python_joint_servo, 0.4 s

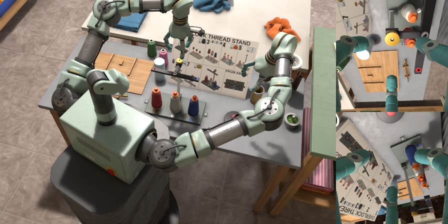R joints 111 43 -98 63 -105 122 20, 568 -313 304, -5 29 -96, -78 59 22, 67, tips 0 -41 147, 36 21 147, -36 21 147. L joints 123 9 -103 72 -95 114 -114, 517 16 358, 0 0 -100, -72 -69 0, 70, tips 0 43 147, 37 -21 147, -37 -22 146. Torso joints 287. Base. Camera -373 -507 1321, 49 32 -81, 54 -84 -1
right.servo_j([1.929, 0.756, -1.703, 1.106, -1.828, 2.129, 0.344])
right.gripper.move(0.067)
right.move_thumb(0.000, -0.041, 0.147)
right.move_index(0.036, 0.021, 0.147)
right.move_middle(-0.036, 0.021, 0.147)
left.servo_j([2.144, 0.161, -1.799, 1.260, -1.657, 1.987, -1.982])
left.gripper.move(0.070)
left.move_thumb(0.000, 0.043, 0.147)
left.move_index(0.037, -0.021, 0.147)
left.move_middle(-0.037, -0.022, 0.146)
torso.move(0.287)
base.move(0.000, 0.000, 0.000)

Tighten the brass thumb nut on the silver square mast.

finish()
